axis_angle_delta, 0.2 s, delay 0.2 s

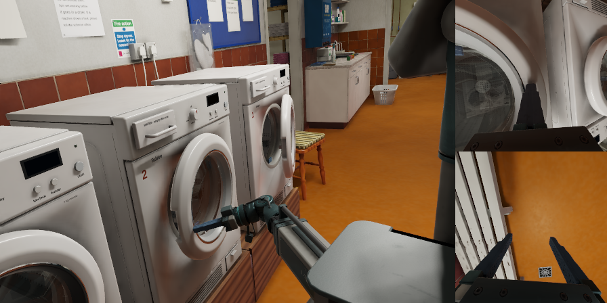R 793 -170 592, 0 0 -100, 0 100 0, 80. L 159 712 769, -57 78 -26, -81 -58 1, 0. Camera -489 -33 1344, 71 63 -31, 64 -76 -10

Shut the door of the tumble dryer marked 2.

right position: 0.0 0.0 0.0
left position: -1.2 3.0 0.0; rotation: 0.03 -0.01 -1.00 6.9
